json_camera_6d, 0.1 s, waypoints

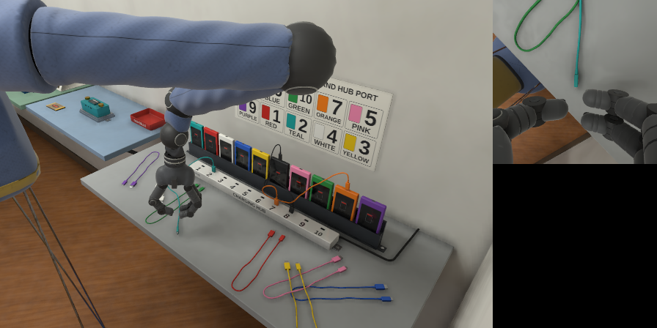R -214 153 1106, -7 88 47, 99 1 12, 15, tips 0 -19 159, 15 18 160, -15 18 160. Base. Camera 1661, 1 -84 -54
{"arm": {"position": [-0.214, 0.153, 1.106], "rotation": [-0.102, -0.472, 0.875, 0.992, 0.013, 0.122], "gripper": 0.015, "thumb": [0.000, -0.019, 0.159], "index": [0.015, 0.018, 0.160], "middle": [-0.015, 0.018, 0.160]}, "base": [0.000, 0.000, 0.000]}

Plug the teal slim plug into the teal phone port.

{"arm": {"position": [-0.215, 0.160, 1.107], "rotation": [-0.118, -0.469, 0.875, 0.991, -0.002, 0.133], "gripper": 0.015, "thumb": [0.000, -0.019, 0.159], "index": [0.015, 0.018, 0.160], "middle": [-0.015, 0.018, 0.161]}, "base": [0.000, 0.000, -0.001]}
